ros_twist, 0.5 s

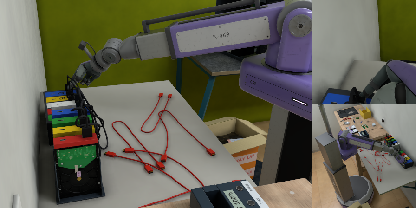R 480 -575 105, 68 -16 -72, -36 -92 -14, 0, tips 16 41 121, 17 58 121, 7 32 70, -8 28 65, -17 31 56. Base. Camera 912 567 604, -52 -74 -43, -82 57 2

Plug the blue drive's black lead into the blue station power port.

twist: {linear: {x: 0.001, y: -0.002, z: 0.003}, angular: {x: 0.00, y: 0.00, z: 0.00}}
gripper: {position: 0.000}
thumb: {thumb_x: 0.000, thumb_y: 0.000, thumb_z: 0.000}
index: {index_x: 0.000, index_y: 0.000, index_z: 0.000}
middle: {middle_x: 0.000, middle_y: 0.000, middle_z: 0.000}
ring: {ring_x: 0.000, ring_y: 0.000, ring_z: 0.000}
little: {little_x: 0.000, little_y: 0.000, little_z: 0.000}
cmd_vel: {linear: {x: 0.000, y: 0.000}, angular: {z: 0.000}}
